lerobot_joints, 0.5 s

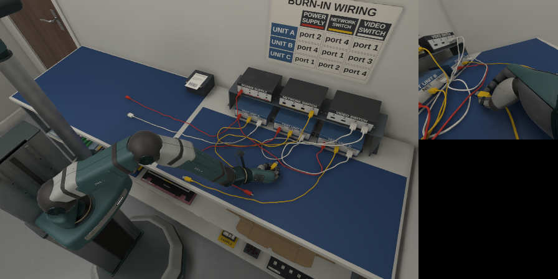R joints -44 62 85 -33 70, 580 548 871, 8 86 -51, 100 -9 0, 5, tips 16 32 124, 16 60 126, 7 44 73. Torso joints 632. Base. Camera 719 -40 1819, -38 49 -78, 86 50 -10
{"j1.pos": -43.7, "j2.pos": 61.8, "j3.pos": 85.3, "j4.pos": -33.1, "j5.pos": 70.1, "grip.pos": 5, "thumb_x.pos": 15.8, "thumb_y.pos": 32.0, "thumb_z.pos": 124.1, "index_x.pos": 15.5, "index_y.pos": 59.6, "index_z.pos": 125.9, "middle_x.pos": 6.7, "middle_y.pos": 43.9, "middle_z.pos": 73.5, "t1.pos": 632.0, "forward.pos": 0.0, "left.pos": 0.0, "turn_left.pos": 0.0}

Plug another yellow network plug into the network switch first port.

{"j1.pos": -43.7, "j2.pos": 59.8, "j3.pos": 86.5, "j4.pos": -32.0, "j5.pos": 70.1, "grip.pos": 0, "thumb_x.pos": 16.8, "thumb_y.pos": 47.5, "thumb_z.pos": 119.0, "index_x.pos": 18.4, "index_y.pos": 42.3, "index_z.pos": 119.1, "middle_x.pos": 6.7, "middle_y.pos": 44.0, "middle_z.pos": 68.3, "t1.pos": 631.9, "forward.pos": -0.2, "left.pos": 0.0, "turn_left.pos": 0.0}
